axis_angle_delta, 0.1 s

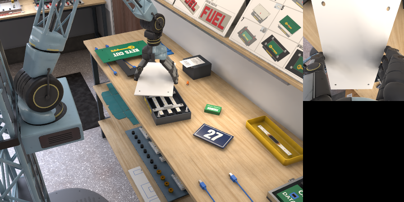R 581 181 101, 5 -2 -100, 88 -47 5, 152, tips 0 -95 174, 30 95 176, 0 95 176, -30 95 175. Camera 98 -1019 869, 29 77 -57, 93 -37 -2

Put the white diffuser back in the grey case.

position: -0.1 -4.0 0.1; rotation: -0.01 0.07 1.00 7.0; gripper: 15.1; thumb: 0.0 3.1 1.0; index: 0.0 -1.9 0.7; middle: 0.0 -2.1 0.7; ring: 0.0 -2.1 0.7
